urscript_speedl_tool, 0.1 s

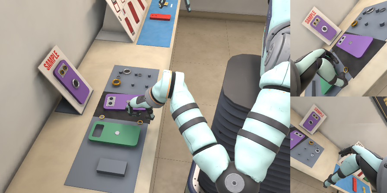R 103 389 848, 0 100 0, -94 0 35, 81, tips 13 -10 103, 18 89 104, 3 89 105. L -19 632 553, 0 100 0, 97 0 -26, 20, tips 13 -15 91, 14 -58 92, 5 -36 62. Camera 660, 0 70 72, 100 0 0

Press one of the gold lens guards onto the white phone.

speedl(in_tool([0.000, 0.000, 0.000, 0.00, 0.00, 0.00]), a=5) # right
rq_move(0) # right
set_thumb([0.000, 0.000, 0.000]) # right
set_index([0.000, 0.000, 0.000]) # right
set_middle([0.000, 0.000, 0.000]) # right
speedl(in_tool([-0.004, 0.005, 0.037, -0.01, -0.02, -0.08]), a=5) # left
rq_move(208) # left
set_thumb([-0.008, 0.027, -0.007]) # left
set_index([0.000, 0.000, 0.000]) # left
set_middle([0.000, 0.000, 0.000]) # left
